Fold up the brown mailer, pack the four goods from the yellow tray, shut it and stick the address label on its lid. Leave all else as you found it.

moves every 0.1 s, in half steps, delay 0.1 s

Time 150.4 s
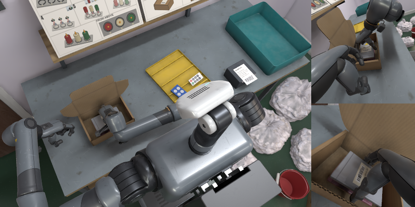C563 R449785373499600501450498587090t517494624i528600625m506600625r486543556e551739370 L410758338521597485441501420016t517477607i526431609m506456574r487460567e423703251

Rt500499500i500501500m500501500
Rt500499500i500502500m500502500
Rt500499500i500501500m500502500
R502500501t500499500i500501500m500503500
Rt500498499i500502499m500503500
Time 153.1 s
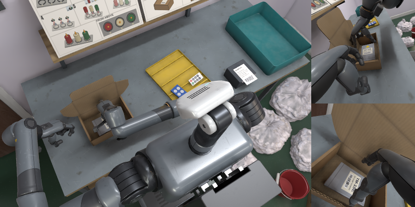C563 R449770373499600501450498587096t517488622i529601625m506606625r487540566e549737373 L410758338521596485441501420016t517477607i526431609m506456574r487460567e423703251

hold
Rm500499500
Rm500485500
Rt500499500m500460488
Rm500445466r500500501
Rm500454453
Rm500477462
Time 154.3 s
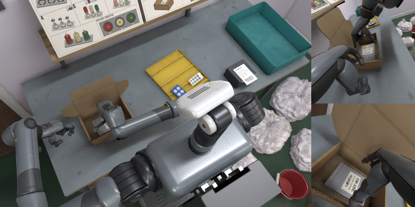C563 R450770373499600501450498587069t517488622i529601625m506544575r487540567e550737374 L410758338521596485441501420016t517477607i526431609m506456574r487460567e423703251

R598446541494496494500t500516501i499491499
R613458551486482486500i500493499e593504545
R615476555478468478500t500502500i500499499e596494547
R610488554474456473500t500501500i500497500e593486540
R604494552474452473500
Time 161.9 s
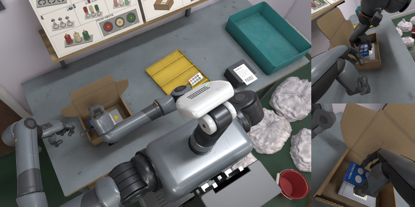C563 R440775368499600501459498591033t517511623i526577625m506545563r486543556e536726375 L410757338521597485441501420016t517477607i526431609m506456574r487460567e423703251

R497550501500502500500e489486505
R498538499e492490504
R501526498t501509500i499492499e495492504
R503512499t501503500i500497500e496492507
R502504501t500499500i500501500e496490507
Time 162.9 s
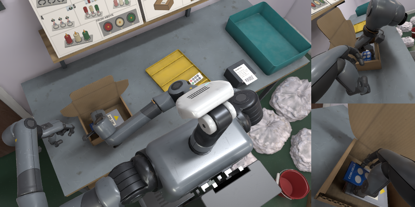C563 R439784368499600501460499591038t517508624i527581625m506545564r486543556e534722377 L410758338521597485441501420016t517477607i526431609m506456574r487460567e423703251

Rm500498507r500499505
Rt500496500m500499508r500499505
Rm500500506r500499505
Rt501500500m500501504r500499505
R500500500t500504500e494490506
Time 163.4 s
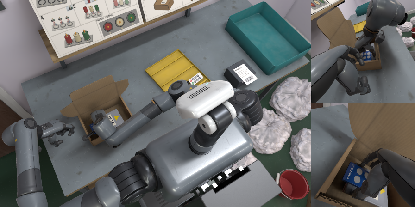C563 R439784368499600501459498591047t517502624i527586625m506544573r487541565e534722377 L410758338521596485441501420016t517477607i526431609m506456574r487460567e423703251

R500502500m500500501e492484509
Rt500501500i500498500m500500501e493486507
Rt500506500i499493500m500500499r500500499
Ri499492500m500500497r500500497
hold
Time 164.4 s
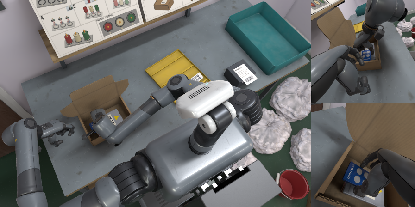C563 R440776368499600501459498591035t517511623i527581625m506544569r487541561e533714383 L410758338521596485441501420016t517477607i526431609m506456574r487460567e423703251

R578428535499492497500t500487501i501513501m500500504r500500504e566478575
R606442546496488495500t500483500i501516500m500500506r500500505e597482581
R625456550491482492500t500486499i501514499r500500504e620480580
R633470542485472483500e631472570
R637480536479462474500r500500501e637462557
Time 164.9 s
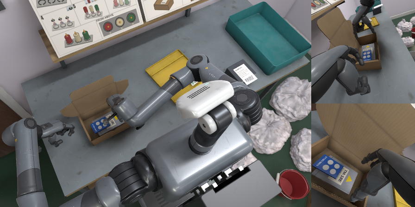C563 R469762379505600496446507584063t516493624i528600625m506544574r487541566e560708404 L410758339521596485441501420016t517477607i526431609m506456574r487460567e423703251

R634488534474456473500e639456540
R630494539472452474500e642448525
R627496551469450482500e647440506
R621498564467450492500e649436489
R613502580466452504500e640430473
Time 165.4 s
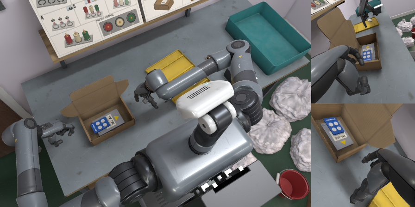C563 R504760390528593478419535548064t516492623i529601625m506544575r487540566e599694408 L410758338521596485441501420016t517477607i526431609m506456574r487460567e423703251

R606506594467452514500e615436464
R600508602471452522500
R597510600476454525500
R597514593487454527500
R596518583498454528500
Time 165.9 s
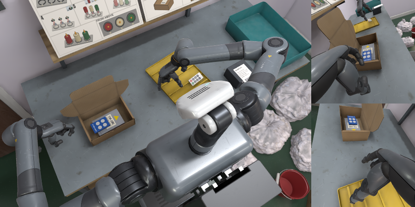C563 R532762415523592470403524499064t516492623i529601625m506544575r487540566e621683400 L410758338521596485441501420016t517477607i526431609m506456574r487460567e423703251

R599522575512454529500
R602528567521452530500
R601532562527452532500
R597536557528454530500e523500479
R581550544522460522500e507512493
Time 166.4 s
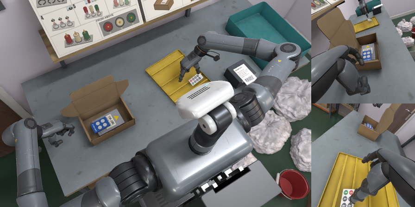C563 R558770434504600494409501459064t517492623i529601625m506544575r487540567e630682393 L410757338521597485441501420016t517477607i526431609m506456574r487460567e423703251

R556562528511468512500
R530546513504480505500
R509516504
hold
R501500498501500498500
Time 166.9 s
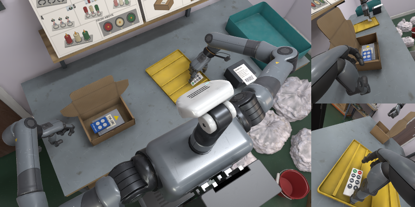C563 R566779438498600499416498445064t517492623i529601625m506544575r487540567e629687393 L410758339521596485441501420016t517477607i526431609m506456574r487460567e423703251

hold
R494508508500498500500
R489516517
R485520519500498500500
R487520520
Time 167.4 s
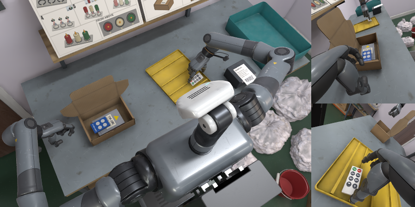C563 R564782441499600499417499444064t517492623i529601625m506544575r487540567e626691395 L410758339521597485441501420016t517477607i526431609m506456574r487460567e423703251

R492524512501498498500
R498530503t500503500i500497500
R498524499t500506500i499495500
R498510496
R496510495t500507501i500496500
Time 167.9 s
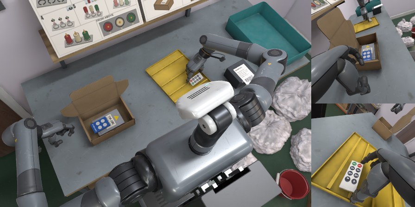C563 R563787442500600501417500444062t516492622i528596625m506544575r487540567e623694397 L410757338521597485441501420016t517477607i526431609m506456574r487460567e423703251

R496510495
R496510495498500503500t501513502i500493501m500500498r500500498
Rt501520502i499487501m500500497r500500497
Rt501523503i499484501
R498510496t501523502m500500497r500500497
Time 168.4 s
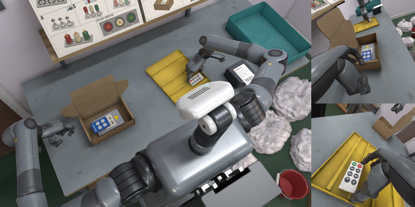C563 R562787442500600501417500444056t516495623i528591625m506544572r487541564e623694397 L410758338521597485440501420016t517477607i526431609m506456574r487460567e423703251

Rt502520502m500500497r500500497
Ri499485500m500500497
Rt502515502i499488501r500500498
R499506497t501505501i500495501m500500501r500500501
R501504498t500499500i500501500m500500502
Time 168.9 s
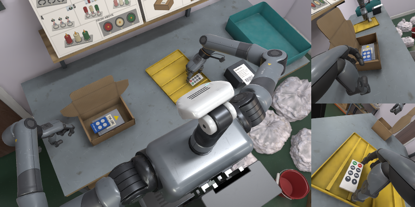C563 R562787442499600500417499444056t515496623i528592626m506544569r487541561e623695397 L410757338521597485441501420016t517477607i526431609m506456574r487460567e423703251

R501502498t500499500i500501500
R501500498t500498500i500502500
R501496498t500498500i500502500
R501494498
R505494496t500498500i500504500
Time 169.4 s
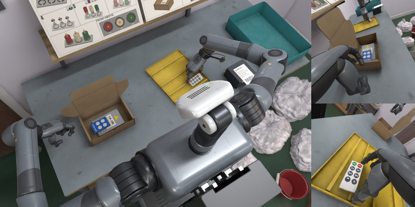C563 R562786442499600500417499444061t515493623i528595625m506544571r487541562e623694396 L410757338521597485441501420016t517477607i526431609m506456574r487460567e423703251

R509496489500502500500
R516498484500504500500t501499500m500500502r500500502
R516502479t502501500i500501500m500500503r500500503
R512510486500502500500i500501500m500500503r500500503
R504520493t501504501i500499500m500500503r500500503
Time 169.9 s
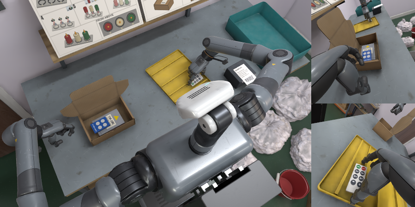C563 R565786438499600500416499445064t516492623i528599625m506544573r487540564e627692394 L410757338521597485441501420016t517477607i526431609m506456574r487460567e423703251

R501520498t501508501i500496500
R501520496m500500501
R499518497t501509501i500497499
R499518497i500497499
R499518494t501507502i500499500
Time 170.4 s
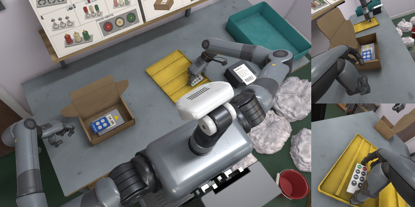C563 R565787438501600502416502446062t516491622i528594625m506544575r487540567e627692394 L410757338521597485441501420016t517477607i526431609m506456574r487460567e423703251

Rt501514502i500494501m500500498r500500499
Rt501521502i499488501m500500497r500500497
Rt501526503i499484501
Rm500500497r500500497
Rm500500497r500500497
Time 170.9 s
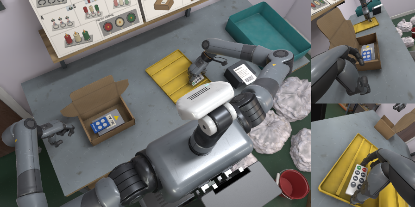C563 R565787438502600503416503446057t515491622i527586626m506544572r487541564e627692394 L410757338521597485440501420016t517477607i526431609m506456574r487460567e423703251

Rt502518503i500494500
R499514494t501507502i500498500m500500501r500500501
R502510497t501500500i500501500
R504504498t500499500i500503500m500500502
R506500499t500499500i500504500
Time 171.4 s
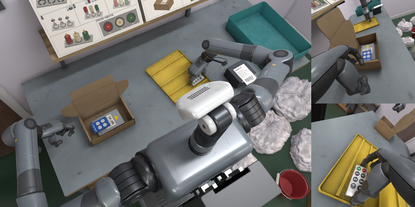C563 R565787437501600502416502446060t515489622i527586626m506544571r487541564e627692394 L410758338521597485441501420016t517477607i526431609m506456574r487460567e423703251

R501502496t500499500i500504500
R494502494t501497499i501507500m500500501e499496502
R491504492t502499500i501509500m500500502r500500502 Le498492499
R490504493i501509499m500500502
R491504492t503503501m500500502r500500502
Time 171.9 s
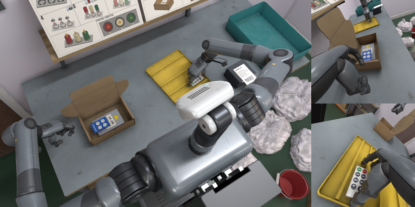C563 R564787436499600500416500446070t516484621i528598626m506544573r487541565e627691394 L410757338521596485441501420016t517477607i526431609m506456574r487460567e423702251

R491504492t502505502i500502499
R495504497t501503501r500500501
R500504500
R505506503t499501500
R505506503
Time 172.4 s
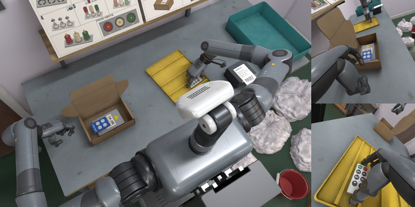C563 R563789435499600500416499446064t518489622i528596626m506544575r487541567e627692394 L410757338521597485441501420016t517477607i526431609m506456574r487460567e423702251

Rt499502501
R500502500i501505499
Ri501506498
hold
Rt500505501i500503499
Rt500507501i500499499
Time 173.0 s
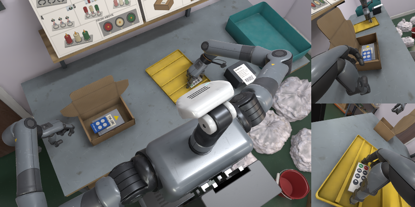C563 R564789435499600500416499446064t517491623i528598626m506544575r487541567e626692394 L410757338521597485441501420016t517477607i526431609m506456574r487460567e423702251

Ri500499499
Rt500505500i500499499
Rt500505501
Rt501511502i500494501m500500497r500500497
Rt501517503i500488502
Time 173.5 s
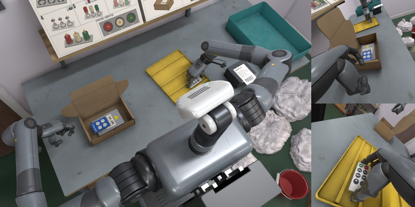C563 R563789435499600500416499446059t516495623i528596626m506544575r487541567e626692394 L410758338521597485441501420016t517477607i526431609m506456574r487460567e423702251

R502500501m500500497
Rt501517502m500500497r500500497
Rm500500497r500500497
Rm500500497
Rm500500497r500500497
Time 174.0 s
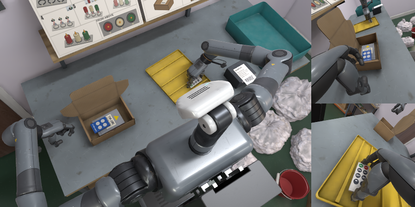C563 R564789435499600500416499446057t516496624i528595627m506544569r487541562e627692394 L410758338521597485441501420016t517477607i526431609m506456574r487460567e423702251

hold
Rm500500497r500501497
hold
R500500500t502518502i499487502m500500497r500501498
R500482500t502519502i499486502m500501498r500501498
R497458501
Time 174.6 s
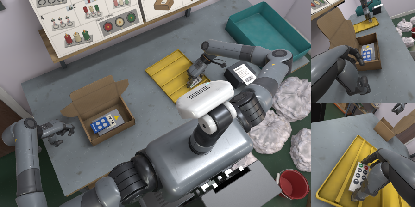C563 R564788435499600500416499446057t516496624i528594627m506544565r487542557e627691394 L410758338521596485441501420016t517477607i526431609m506456574r487460567e423702251

R486432496500508500500m500501499r500501499
R472414488497518498500
R447422475489528488500
R426446460481536478500
R414464452476540472500
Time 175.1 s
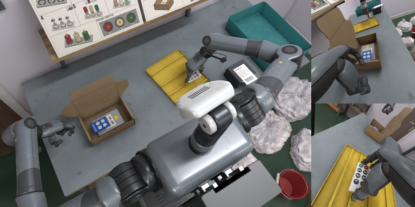C563 R555770431505600494408502460057t516496624i528595627m506545563r486543556e629682393 L410757338521597485440501420016t517477607i526431609m506456574r487460567e423702251

R411468450475542469500e467502528
R412472444479542470500e464502529
R412476437484544473500e462500528
R412480430495546475500e468504522
R414482424507546476500t504519502e463506523
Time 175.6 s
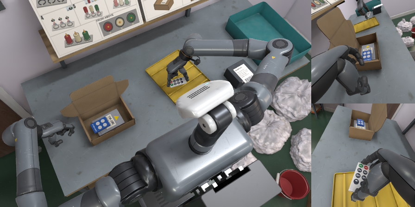C563 R532762415524592470403524497057t516496624i528595627m506545563r486543556e620683401 L410758338521596485441500420016t517477607i526431609m506456574r487460567e423702251

R415488415517544478500e455518525
R414490409524544478500e437536530
R408492410530548484500e413548533
R403496419531548489500e390556532
R396498433529546500500e373558521
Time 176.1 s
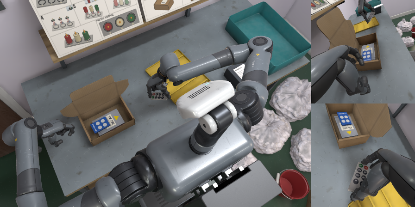C563 R507760392530593477417537542057t517496624i528595627m506545563r486543556e599692409 L410758338521597485441501420016t517477607i526431609m506456574r487460567e423702251

R389500443529546507500e363558507
R386504458528546516500e366550492
R382506467528544523500t501520502
R380512471526542527500
R388518474524540525500
